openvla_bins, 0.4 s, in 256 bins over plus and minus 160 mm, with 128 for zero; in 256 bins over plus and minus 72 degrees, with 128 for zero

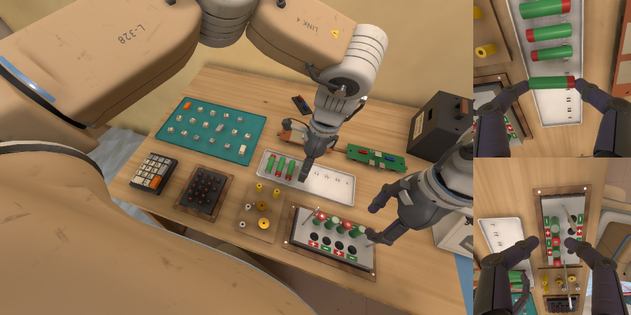R 272 124 403, -5 54 84, -44 74 -50, 34, tips 0 -26 146, 0 24 147. L 187 23 543, 4 58 82, 45 -74 50, 59, tips 0 38 146, 0 -37 146. Base. Head 35 56. Camera 523, 0 -56 -83

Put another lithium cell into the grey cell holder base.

128 70 98 154 98 163 88 128 128 128 128 128 128 139 131 93 122 188 161 89 128 128 128 128 128 128 128 128 128 128 128
